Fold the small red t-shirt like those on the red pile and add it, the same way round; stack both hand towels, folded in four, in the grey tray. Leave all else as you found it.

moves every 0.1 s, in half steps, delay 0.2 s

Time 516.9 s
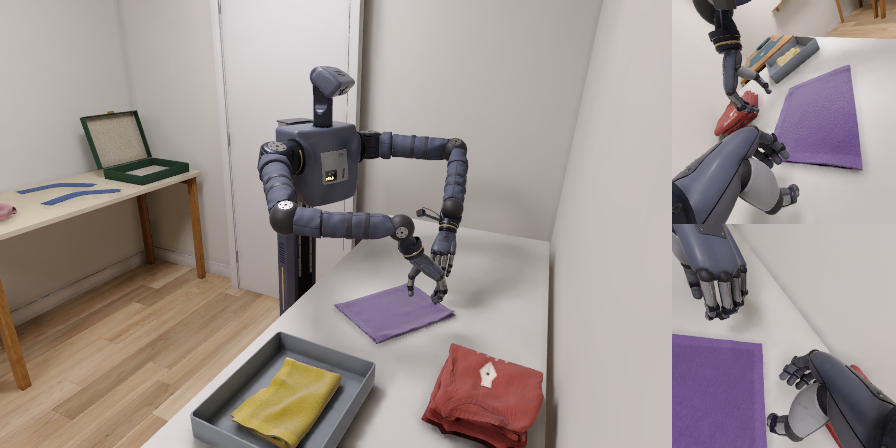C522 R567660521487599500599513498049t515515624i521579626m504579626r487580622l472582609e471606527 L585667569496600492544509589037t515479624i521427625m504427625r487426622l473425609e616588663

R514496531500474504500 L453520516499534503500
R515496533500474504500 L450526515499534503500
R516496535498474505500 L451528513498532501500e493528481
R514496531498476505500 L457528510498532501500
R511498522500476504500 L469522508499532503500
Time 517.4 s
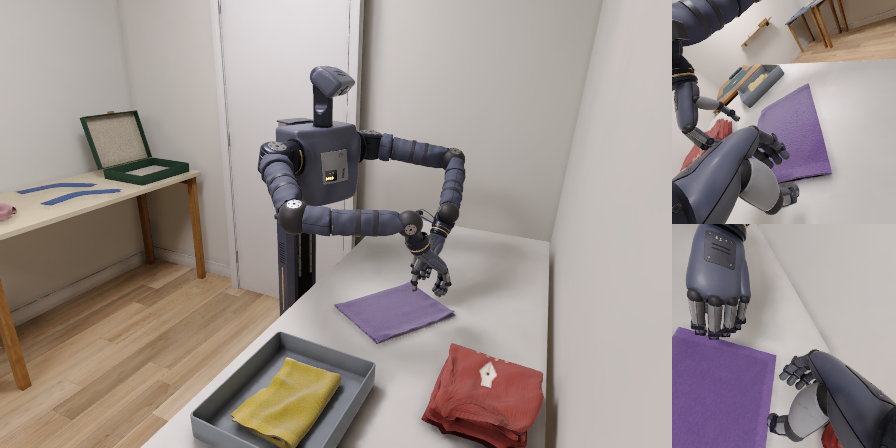C522 R570659529483599496596517521049t515515624i521579626m504579626r487580622l472582609e477606529 L573672573493599492569511572037t515479624i521427625m504427625r487426622l473425609e615597662

R508498516500476504500 L478516504499530503500
R505500509501484502500 L490508502498520501500
R501500504 L496502501500508500500
R497500499
hold
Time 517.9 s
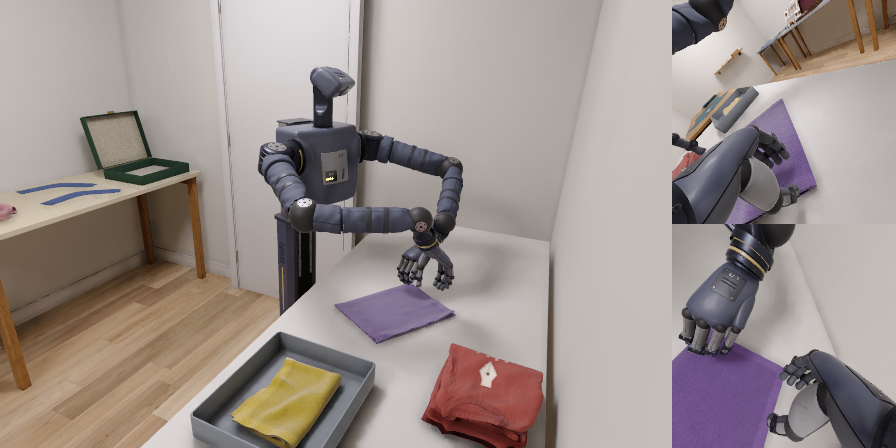C522 R573658533481598492590520538049t515515624i521579626m504579626r487580622l472582609e482606530 L566676575490599493584512553037t515479624i521427625m504427625r487426622l473425609e613603659

hold
hold
L507518502
L512534504
L510532505
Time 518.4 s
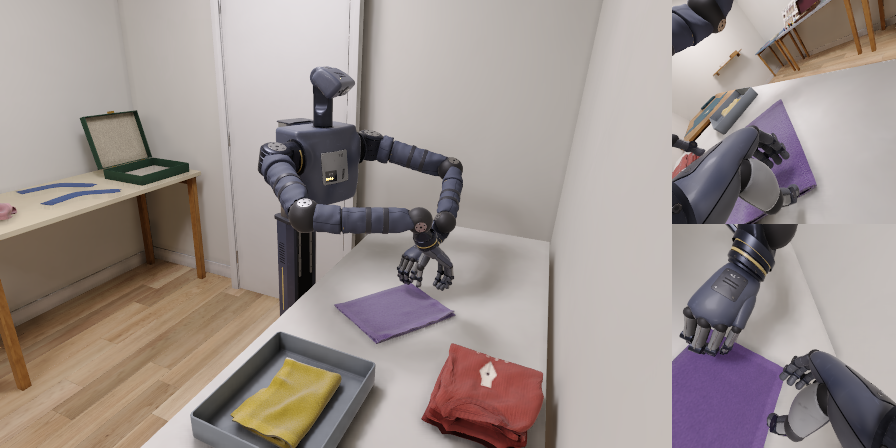C522 R572658533481598492590520538049t515515624i521579626m504579626r487580622l472582609e482606530 L567677575490599493584512553037t515479624i521427625m504427625r487426622l473425609e613604659

L504520500
L500514500
L498512501t500497500i500503500m500504500r500504500l500503500
Lt501496500i500501500m500501500r500505500l500505500
L500504500499500503500t501486497i500506499m500503499r500505500
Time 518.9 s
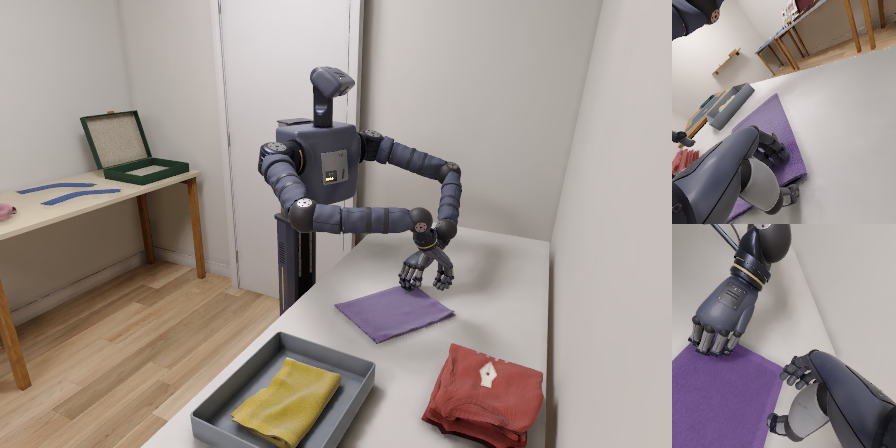C522 R572658533481598492590520538049t515515624i521579626m504579626r487580622l472582609e482606530 L568683575490599493584512553037t515479624i521427625m504427625r487427622l473425609e612608659

Lt502476493i500511497m500506498r500503500l500504500
L500504500499500503500t503473491i500515497m500508498r500503500
L500502500499500503500t502480492i500512497m500508498r500503500l500503500
L500502500497500503500t501488496i500510498m500507499r500504500l500504500
Lt501491497r500504500l500504500
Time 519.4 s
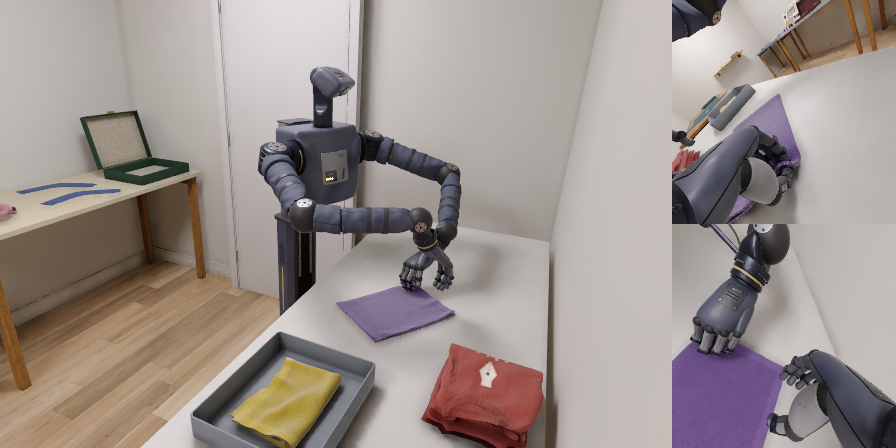C522 R572658533481598492590520538049t515515624i521579626m504579626r487580622l472582609e482606530 L568683575488599492583515553004t517455618i521437624m504435623r487434622l473431609e612609660

L500502500497500503500t501491496i499511497m500505499r500504500l500504500
L498502501498500505500t501488495i499513496m501507499r500504500l500504500
L500502500498500505500t501487495
L500502500498500505500r500503500l500503500
L498502501496500506500t502486494i500514496m500507498r500503500l500503500
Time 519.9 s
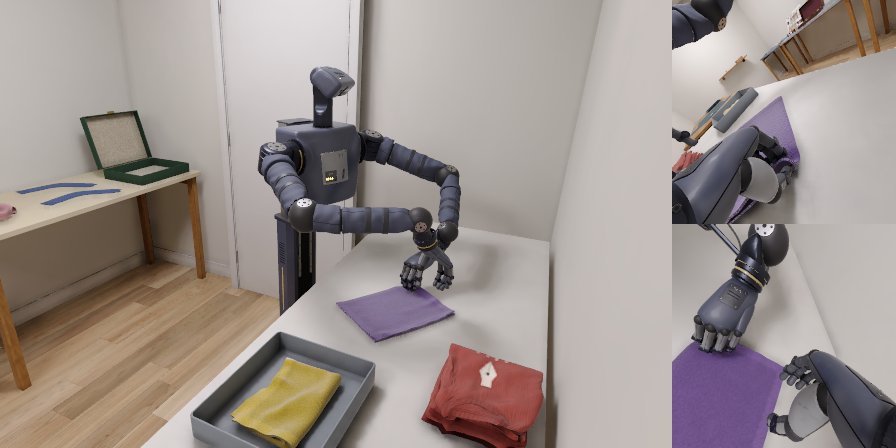C522 R572658533481598492590520538049t515515624i521579626m504579626r487580622l472582609e482606530 L568683575484598489583519553001t516454619i520438624m504438624r487439622l473438609e611611661

L498502501495500508500t502485493i500515495m500508497e497512510
L498502501492500514500r500502500
L498504501491500514500i499516494m500508497l500501500
L500504500491500514500l500501500
L500502500491500514500t502484492r500501500
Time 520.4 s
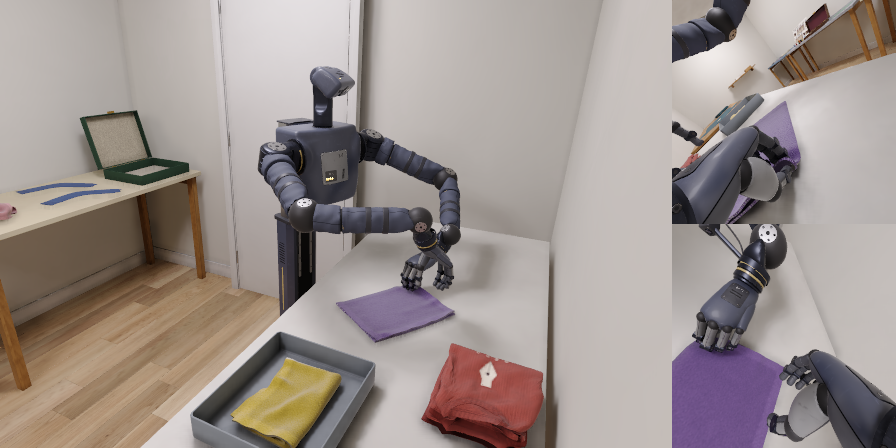C522 R572658533481598492590520538049t515515624i521579626m504579626r487580622l472582609e482606530 L567683575475595483580530551000t517454620i521438625m504439625r487443622l473441609e610616665

L500502500492500514500l500501500
L500502500495500508500r500501500
hold
Lm501509496
hold
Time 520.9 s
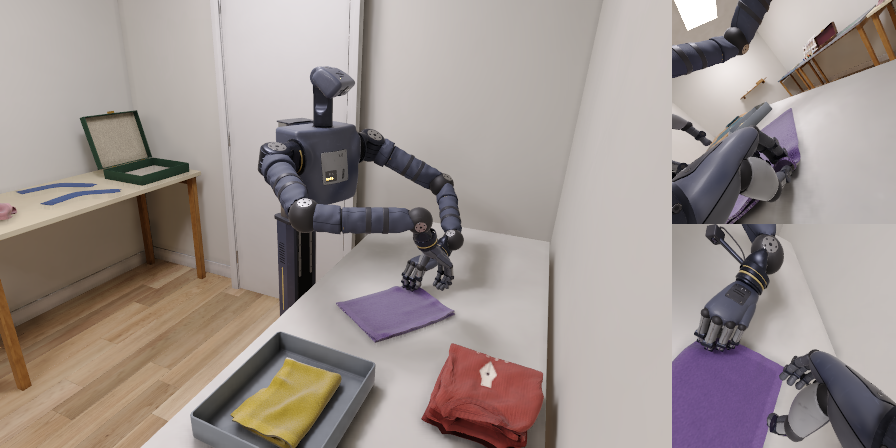C522 R572658533481598492590520538049t515515624i521579626m504579626r487580622l472582609e482606530 L567684575466592478577540549000t516453620i521438625m504439625r487444622l473442609e609621667

Lm500509497
hold
L498498501i500517494
L497490499500500496500t502483492m501509496r500501500l500501500
L496482500501500491500i499517494
L495476498502500489500r500501500e515464494
L494472496503500486500m501510496l500501500
L492466495502498484500r500501500
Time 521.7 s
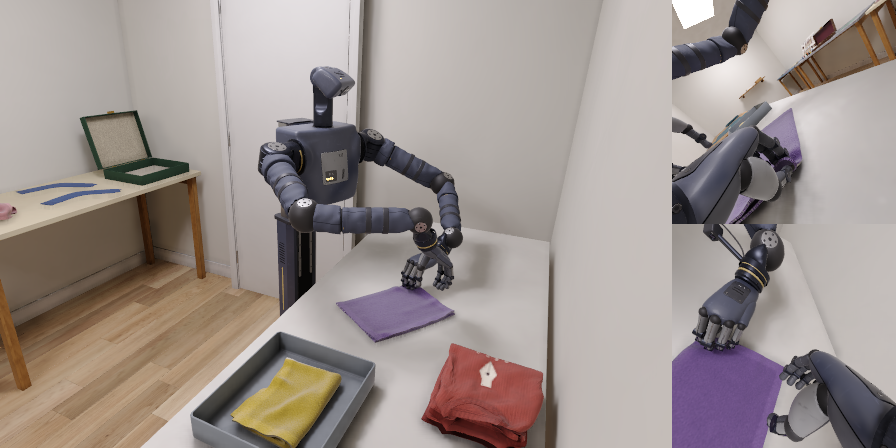C522 R572658533481598492590520538049t515515624i521579626m504579626r487580622l472582609e482606530 L566681575470593479579537550000t517453620i521439625m504439625r487444622l473443609e610617667

L487460494502498482500
L485456495499498481500i500517494
L484456493499500481500t502482491
L487466494501500480500
L489476494501498480500i498517493r500501500
